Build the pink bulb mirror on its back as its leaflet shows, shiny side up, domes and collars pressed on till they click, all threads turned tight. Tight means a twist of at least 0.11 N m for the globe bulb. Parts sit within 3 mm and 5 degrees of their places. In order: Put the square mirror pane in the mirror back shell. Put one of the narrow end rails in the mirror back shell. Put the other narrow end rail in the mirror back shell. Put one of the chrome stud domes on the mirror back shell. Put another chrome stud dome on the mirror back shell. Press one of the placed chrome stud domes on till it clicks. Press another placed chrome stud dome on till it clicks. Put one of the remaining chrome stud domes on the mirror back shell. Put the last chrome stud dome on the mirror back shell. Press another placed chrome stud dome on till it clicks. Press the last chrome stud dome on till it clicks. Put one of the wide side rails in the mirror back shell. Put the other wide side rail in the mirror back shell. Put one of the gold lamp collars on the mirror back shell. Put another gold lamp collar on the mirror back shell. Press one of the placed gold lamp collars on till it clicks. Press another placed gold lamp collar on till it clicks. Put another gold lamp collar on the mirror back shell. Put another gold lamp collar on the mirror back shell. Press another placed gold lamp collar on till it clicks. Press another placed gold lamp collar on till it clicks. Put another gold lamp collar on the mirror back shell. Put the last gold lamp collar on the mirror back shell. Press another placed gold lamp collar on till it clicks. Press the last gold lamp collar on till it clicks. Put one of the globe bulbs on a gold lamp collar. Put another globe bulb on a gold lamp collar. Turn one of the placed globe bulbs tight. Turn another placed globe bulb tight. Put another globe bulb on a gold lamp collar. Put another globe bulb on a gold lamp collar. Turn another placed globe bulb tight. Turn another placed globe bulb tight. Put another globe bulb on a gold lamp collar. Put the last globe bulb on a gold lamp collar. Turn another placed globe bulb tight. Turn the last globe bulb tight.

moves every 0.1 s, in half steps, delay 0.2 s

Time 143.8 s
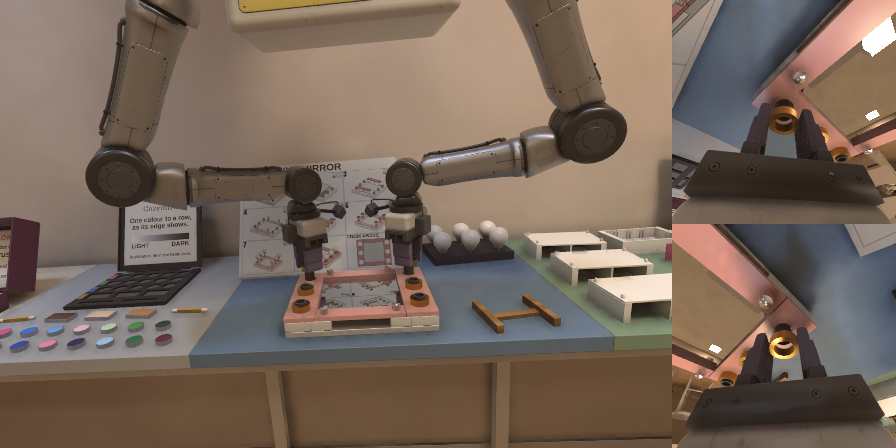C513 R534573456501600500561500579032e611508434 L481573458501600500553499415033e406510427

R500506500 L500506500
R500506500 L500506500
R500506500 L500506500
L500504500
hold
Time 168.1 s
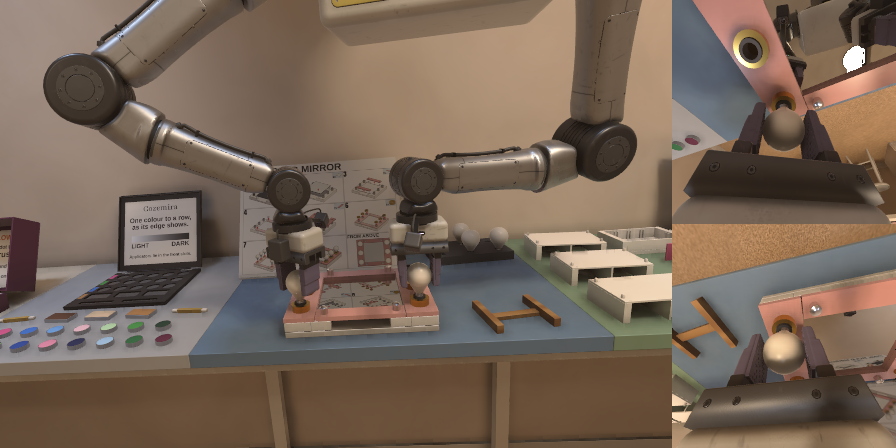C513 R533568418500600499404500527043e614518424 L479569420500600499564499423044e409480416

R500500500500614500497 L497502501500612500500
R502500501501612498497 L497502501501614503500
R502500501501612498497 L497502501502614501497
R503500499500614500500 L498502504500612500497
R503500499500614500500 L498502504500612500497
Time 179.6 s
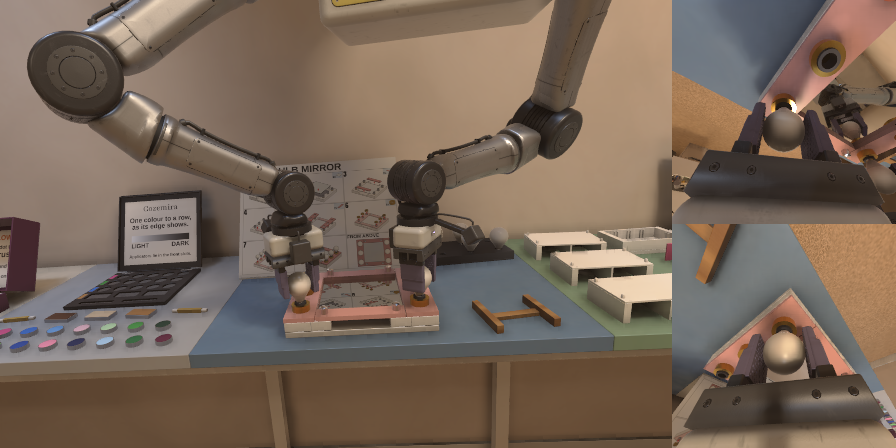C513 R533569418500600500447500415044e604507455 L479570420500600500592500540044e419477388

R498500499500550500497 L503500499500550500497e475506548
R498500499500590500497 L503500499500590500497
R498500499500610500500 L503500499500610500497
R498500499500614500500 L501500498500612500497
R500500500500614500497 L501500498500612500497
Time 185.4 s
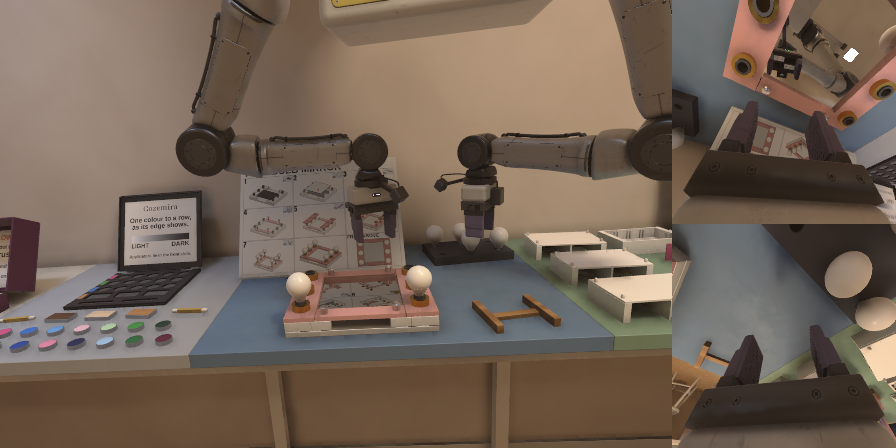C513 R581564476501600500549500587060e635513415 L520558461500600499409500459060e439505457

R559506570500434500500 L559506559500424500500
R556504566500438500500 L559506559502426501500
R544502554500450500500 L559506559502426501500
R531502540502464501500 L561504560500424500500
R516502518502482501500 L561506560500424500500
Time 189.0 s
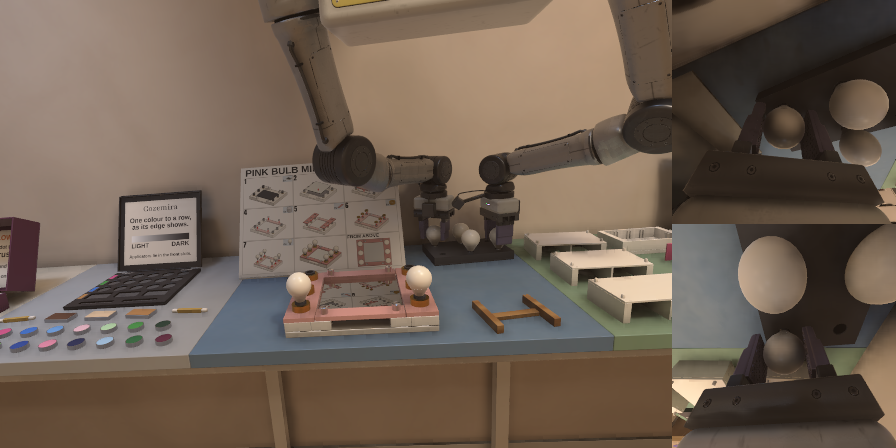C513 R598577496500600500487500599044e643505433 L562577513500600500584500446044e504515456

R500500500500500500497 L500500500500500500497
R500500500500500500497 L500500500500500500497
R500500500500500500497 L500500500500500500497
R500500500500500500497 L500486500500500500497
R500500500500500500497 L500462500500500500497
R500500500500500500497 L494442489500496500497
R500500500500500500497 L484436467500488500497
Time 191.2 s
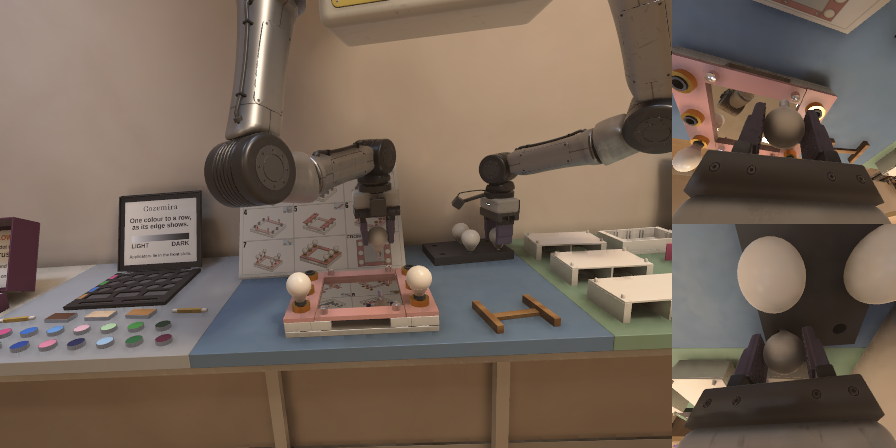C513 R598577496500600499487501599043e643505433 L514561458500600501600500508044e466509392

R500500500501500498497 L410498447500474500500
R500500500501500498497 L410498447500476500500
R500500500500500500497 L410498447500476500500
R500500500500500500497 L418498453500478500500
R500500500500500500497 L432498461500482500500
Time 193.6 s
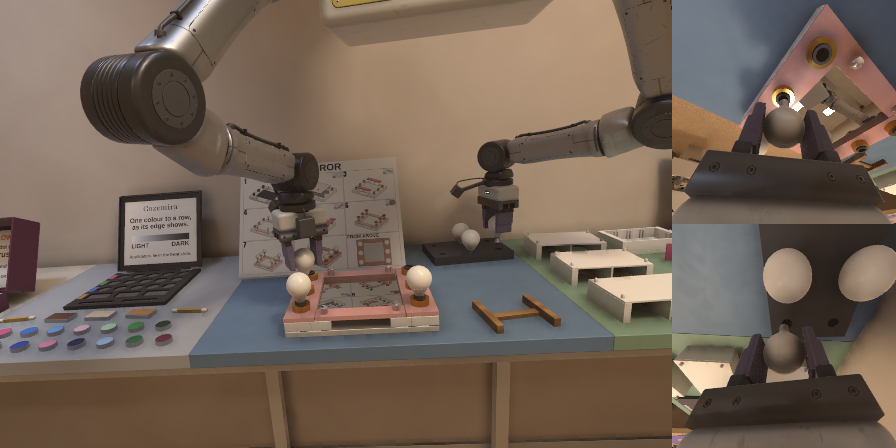C513 R594567492500600500470500595043e647503433 L480564439500600500592500540044e448486371

R437492439499430502500 L500506500500500500497
R435494439499430502500 L500506500
R434494440500430500500 L500504500500500500497
R434494440500430500500 L500502500500500500497
R435492439500430500500 L500500500500500500497
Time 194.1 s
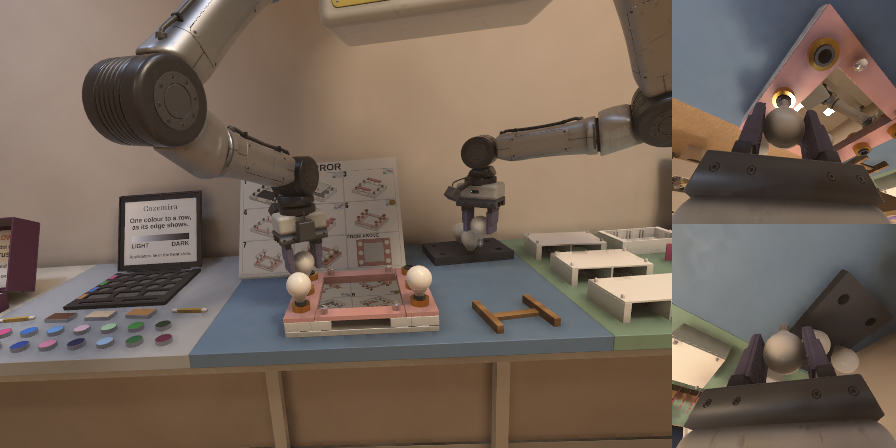C513 R577565477500600500419500558043e646503435 L480566439500600500592500540044e448487371

R437492439500430500500 L500500500500500500497
R434494440498430499500 L500498500500500500497
R434494440498430499500 L500498500500500500497
R435494439500430500500 L500500500500500500497
R437492439499430502500e455510524 L500500500500500500497
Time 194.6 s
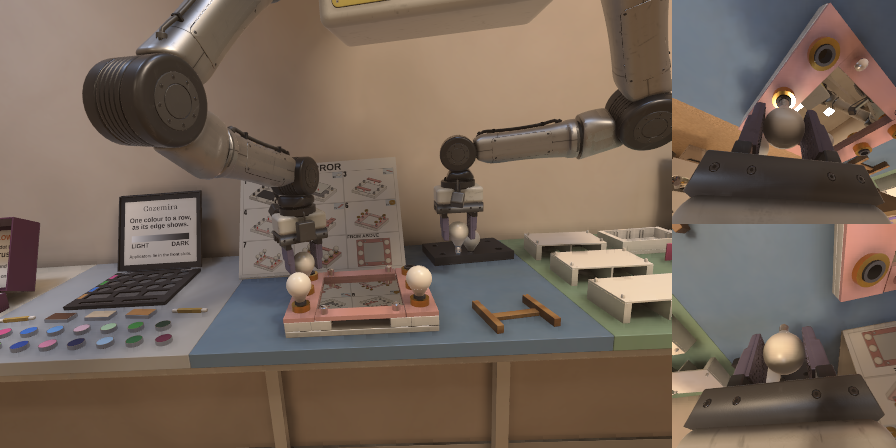C513 R560563461500600500400500496043e638505442 L480565439500600500592500540044e448487371

R437492439500430500500e448510523 L500500500500500500497
R436492441500432500500 L500500500500500500497
R436494441500432500500 L498500499500500500497
R438494442498434499500 L500500500500500500497
R447494451498442499500 L500500500500500500497
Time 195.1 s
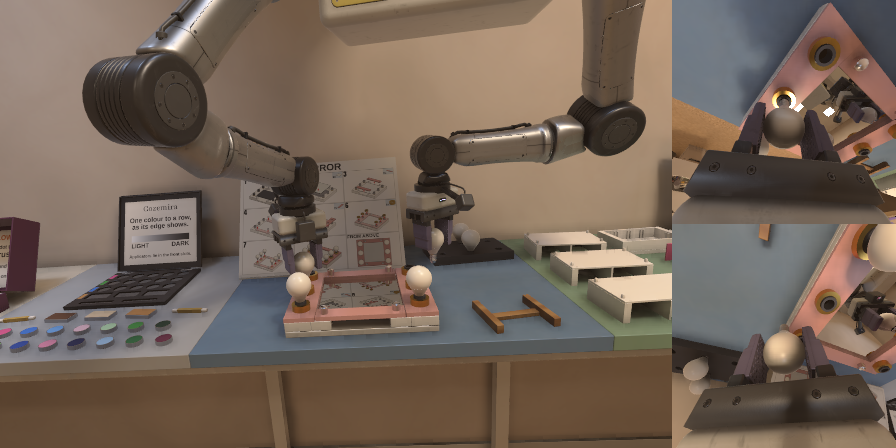C513 R543561445500600501422500437043e624507449 L480566439500600500592500540044e448487371

R460496463500456500500 L500500500500500500497
R478508480500476500500
R492518492
R500514500
R502506501499500502497
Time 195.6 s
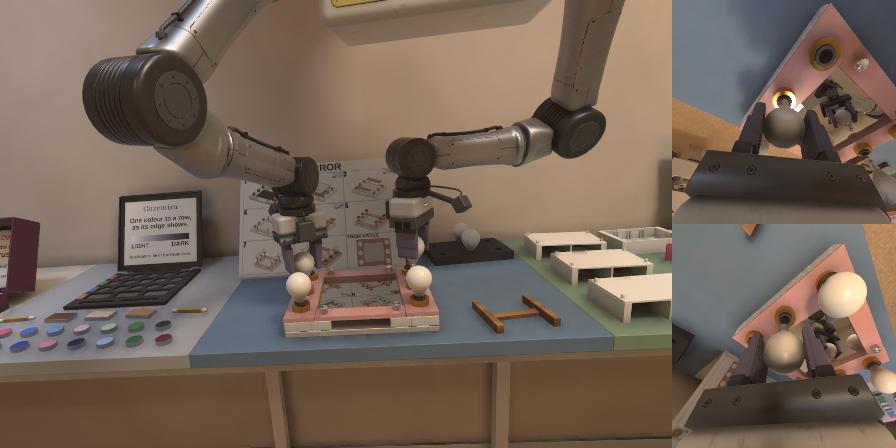C513 R534562436500600500447500415043e613507453 L480566439500600500592500540044e448487371

R500500500499500502497
R500500500
R500500500500500500497 L500500500500500500497
R500500500500500500497 L500500500500500500497
R500500500500500500497 L500500500500500500497
R500500500500500500497 L500500500500500500497
R500500500500500500497 L500500500500500500497
R500500500500500500497 L500500500500500500497
R500500500500500500497 L500500500500500500497
R500500500500500500497 L500500500500500500497
R500500500500500500497 L500500500500500500497
R500500500500500500497 L500500500500500500497
R500500500500500500497 L500498500500500500497
R498504499501500498497 L500498500500500500497
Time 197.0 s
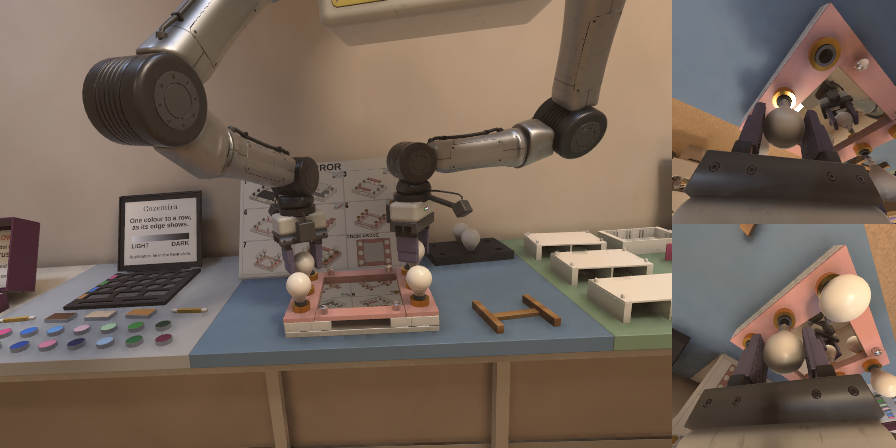C513 R534563436500600500448500415043e614507453 L480566439500600500592500540044e448487371

R498506499501500498497 L500500500500500500497
R498506499500500500497 L500500500500500500497
R500506500500500500497 L500500500500500500497
R502506501 L500500500500500500497
R500506500500500500497 L500500500500500500497
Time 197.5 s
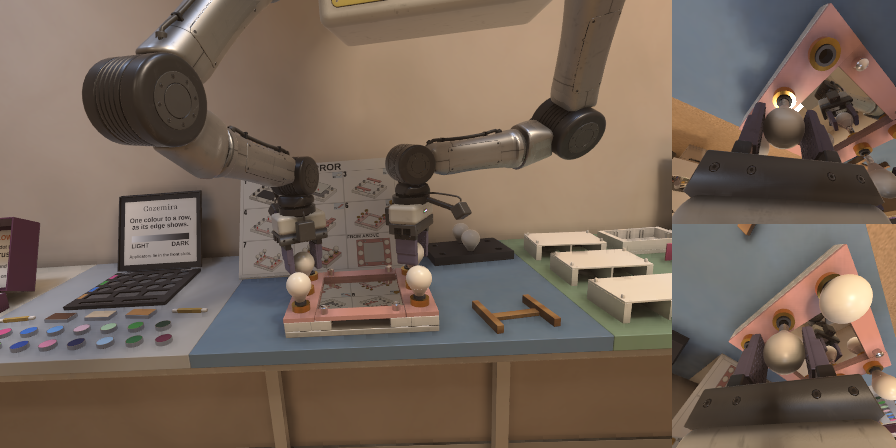C513 R534564436500600500448500415043e613507453 L480566439500600500592500540044e448487371

R500508500500500500497 L500500500500500500497
R500506500500500500497 L500500500500500500497
R500502500500500500497 L500500500500500500497
R500500500500500500497 L500500500500500500497
R500500500500500500497 L500500500500500500497
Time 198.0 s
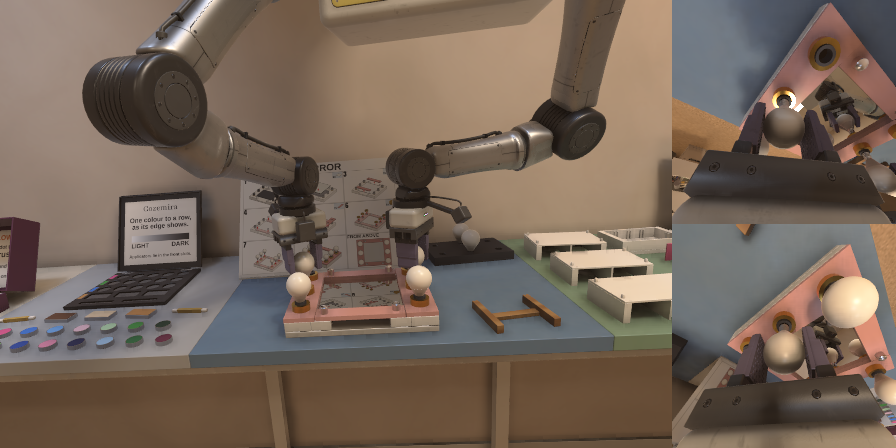C513 R534566436500600500448500415043e613508453 L480566439500600500592500540044e448487371

R500500500500500500497 L500500500500500500497
R500504500500500500497 L500504500500500500497
R500512500500500500497 L500512500500500500497
R500514500500526500497 L500514500500526500497
R500508500500570500497e512526442 L500508500500570500497
R497502501500602500500e515534417 L500504500500602500500
R499502502500612500500 L500504500500612500500
R499502502502614501500 L500504500500614500500
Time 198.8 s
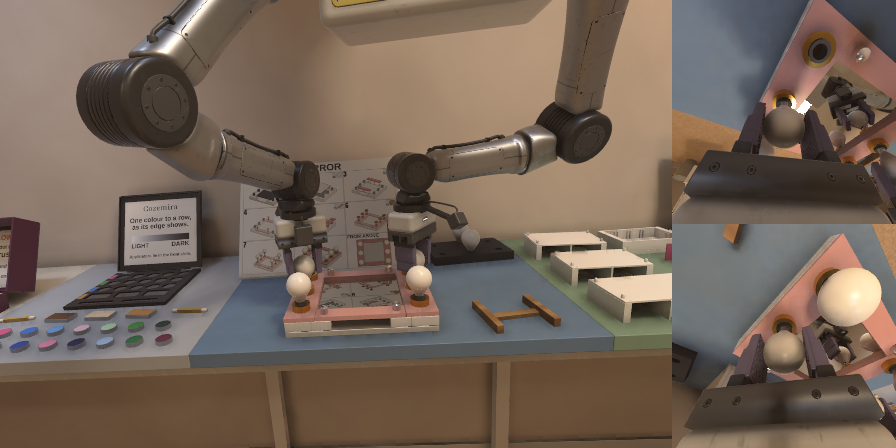C513 R534568436501600500423500436043e615512442 L480567439500600500600500508044e436486379

R499502502502614501500 L500504500499614502500
R499502502500614500500 L500504500499614502500
R501502503500614500500 L500502500500614500500
R501502503502614501500 L500502500500614500500
R502502501502616501500 L500502500500614500500
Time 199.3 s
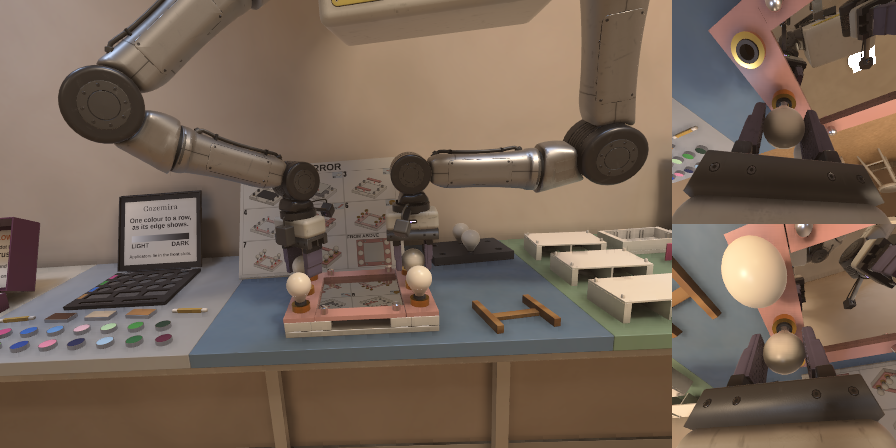C513 R534568436501600500406501534043e613518420 L480568439500600500558500419044e416484405

R502502501502616501500 L500502500502616501500
R502502501500614500500 L500502500502616501500
R502502501500614500500 L499502502500614500500
R503502499500614500500 L499502502500612500500
R503502499500614500500 L499502502502614501500
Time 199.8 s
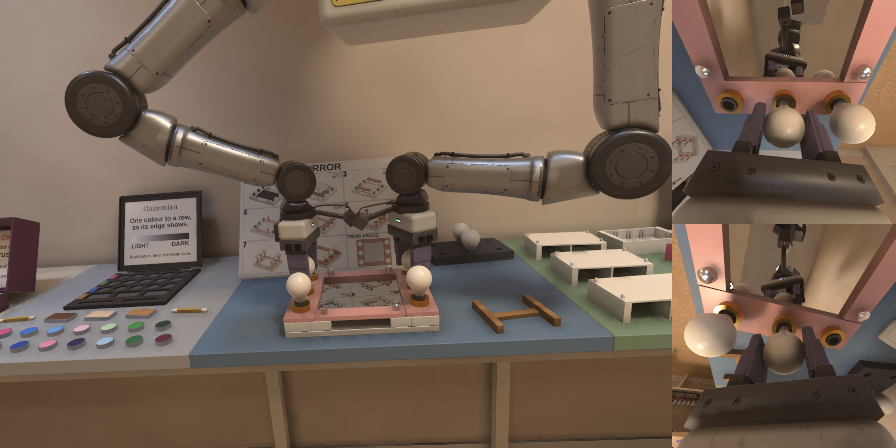C513 R533568436500600500482500598043e605519397 L480568439500600500458500409044e410482426

R503502499500614500500 L499502502502614501500
R503502499500614500500 L501502503500614500500
R503502497500614500500 L502502501500614500500
R503502497500614500500 L502502501502614501500
R503502497500614500500 L502502501502614501500
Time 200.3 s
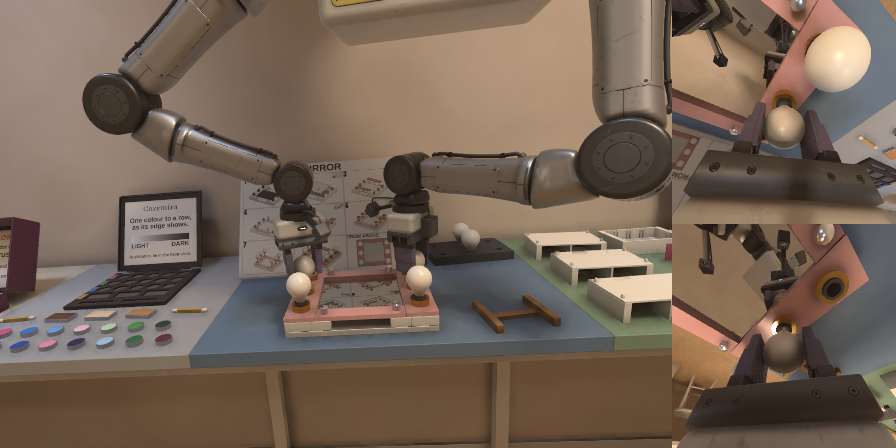C513 R533568437500600501576500565043e590515378 L480568439500600500400500490044e409481440

R502502496500614500500 L502502501500614500500
R502502496500612500500e436468463 L502502501500612500500
R502502496499614502500e464482482 L502502501500612500500
R502502496499614502500e487492494 L502502501502614501500
R502502496499588502510e500500500 L502504501502588501510
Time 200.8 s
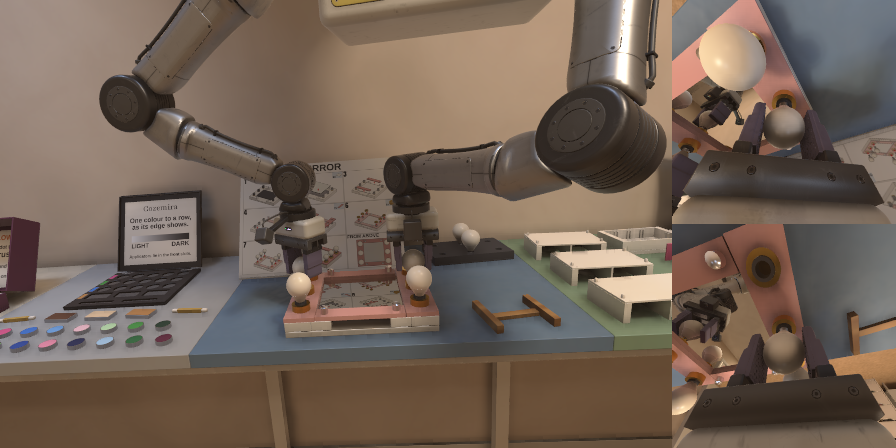C513 R534568437501600501594500467043e573507366 L480568439500600500441500581044e410480451

R500502496500544500500 L502502501500544500500
hold
hold
hold
R498498504
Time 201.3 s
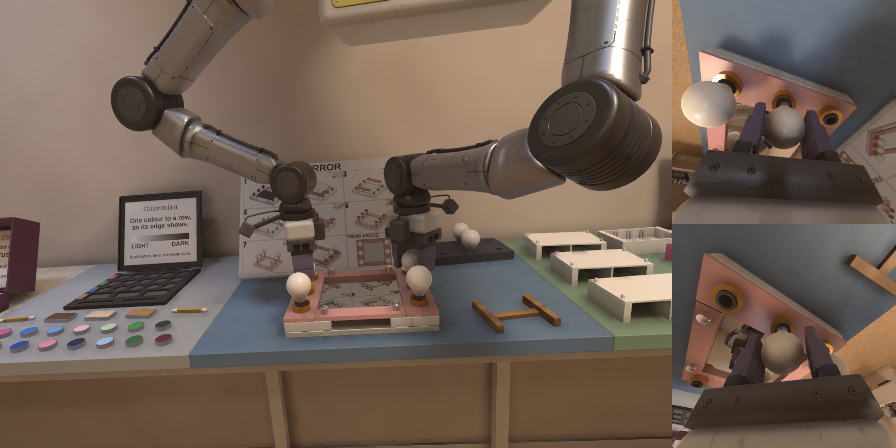C513 R534569436501600500566499425053e573506366 L480568439500600500488500599046e411480455

R499498502500476500500 L500500500500474500500
R499500502500432500500e554528531 L500500500500432500500
R501500503500398500500 L501500498500400500500
R502500501500388500500 L503500499500388500500
R500500500497386501500 L500500500500386500500e494504454
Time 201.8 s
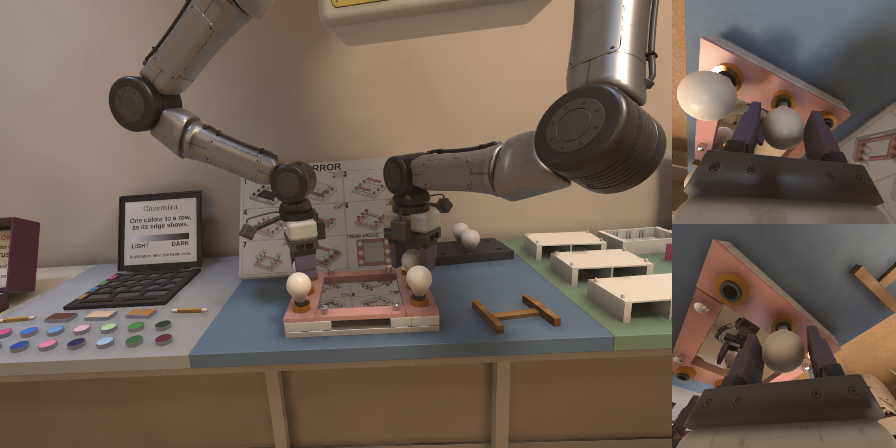C513 R534568436501600500587500450053e582511371 L480568439500600500457500590054e410481451

R500502500497386501500 L500500500500386500500
R500502500500388500500 L500500500500386500500
R500500500500388500500e563520576 L500500500500386500500
R500500500498388499500 L498500499500386500500
R501500503498388499500 L499500502500388500500
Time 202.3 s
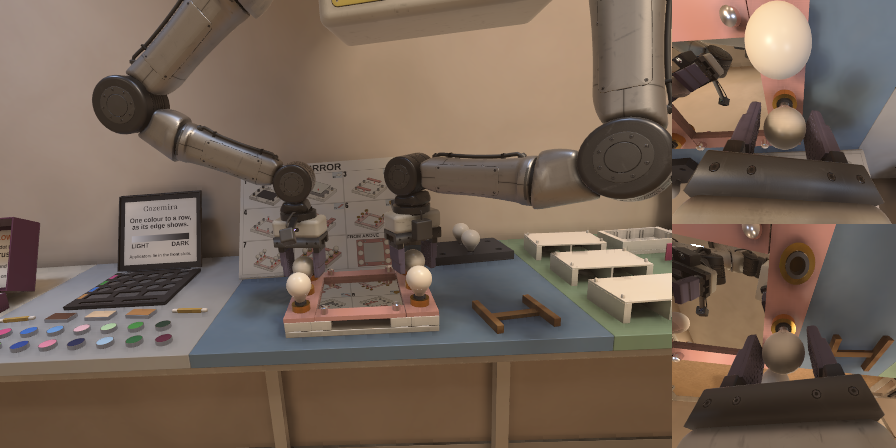C513 R534568436500600501587499550053e600518388 L480568439500600500400500508054e409481439

R500500500498386499500 L500500500500388500500
R500500500499386502500 L500502500500388500500
R500500500499388502500 L500502500500386500500e509506436
R500500500500388500500 L500500500500386500500
R498500499498388499500 L501500498500388500500
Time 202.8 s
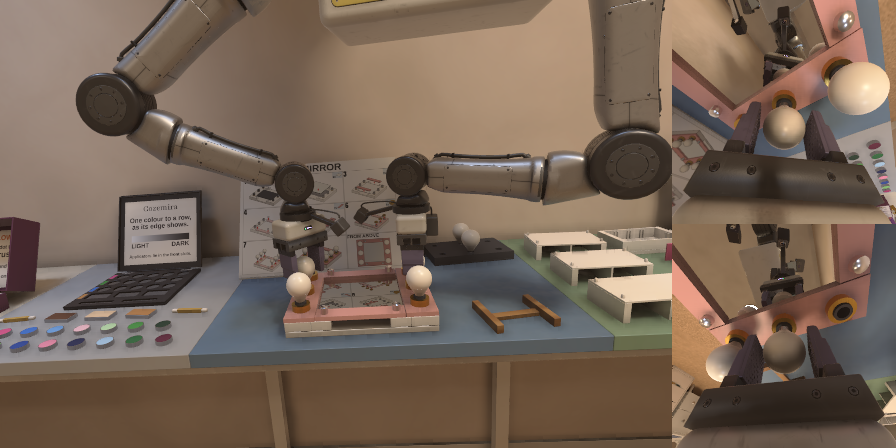C513 R534568436500600500500500600053e611519410 L480568439500600500443500418054e410482425

R499500502498388499500 L502500501502388501500
R499500502500388500500 L500500500502388501500
R500500500500386500500 L500500500500388500500
R498500499498386499500 L500500500500388500500
R499498502498388499500 L500500500500386500500
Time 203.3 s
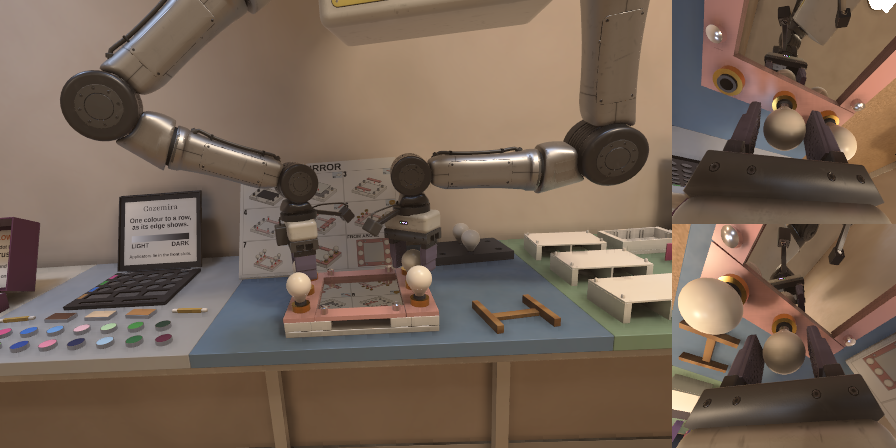C513 R534569436500600501414500551053e615515433 L480568439500600500542500409054e416484405

R500498500498388499497 L500500500500386500497
R500500500498388499497 L500500500500388500500
R500500500500388500500 L500500500502388501500
R500500500499388502500 L500500500502388501497
R501500498498412499500 L501500498500412500497
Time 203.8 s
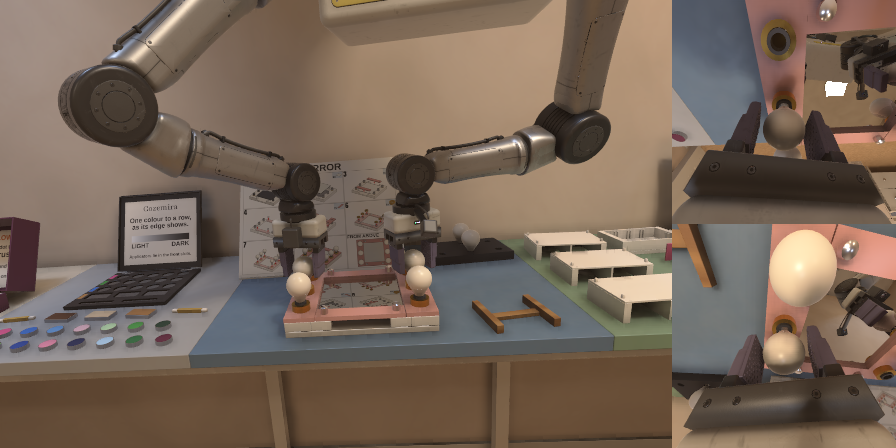C513 R534568436501600500412501452053e611506456 L480568439500600500600500491054e435487381

R501500503498456499497 L500500500500458500500
R497498501 L497500501500490500497
R498500499500500500497
L500500500502502501497
R500500500500500500497
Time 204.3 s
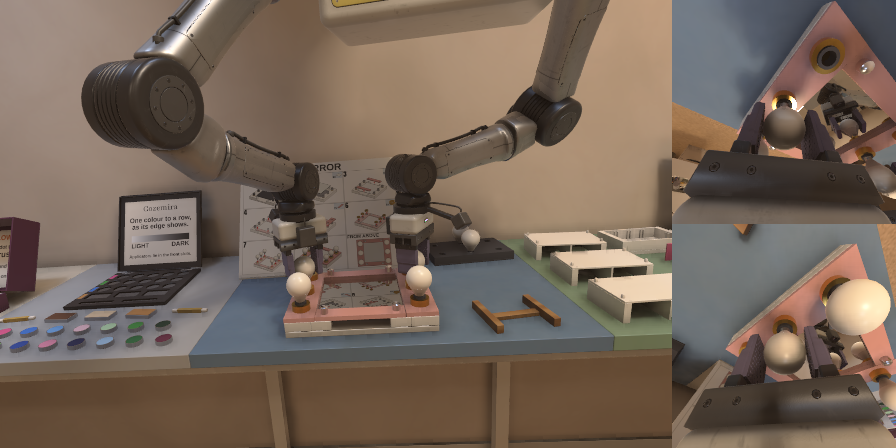C513 R534568436500600500447500415045e608501464 L480568439500600500592500540045e447488373

L500500500500500500497
R500500500500502500497
R500500500500502500497 L500500500500500500497
R500500500500500500497 L500500500500500500497
R500500500500524500497 L500500500500526500497
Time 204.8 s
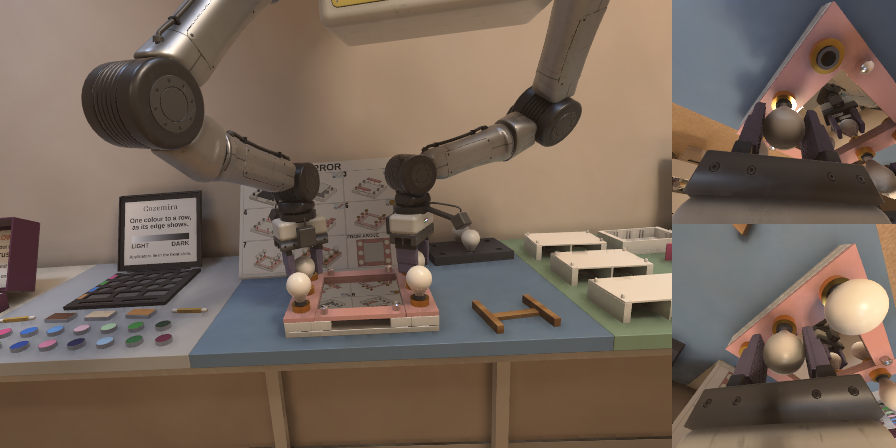C513 R534568436501600500447501415044e608501464 L480568439500600500592500540044e447488372

R498500499500568500497 L500500500500570500497
R498500499500602500497 L500500500500602500497
R500500500499612502497 L500500500500612500500
R500500500501614503497 L500500500499612502497
R500500500502614501500 L500500500499612502497
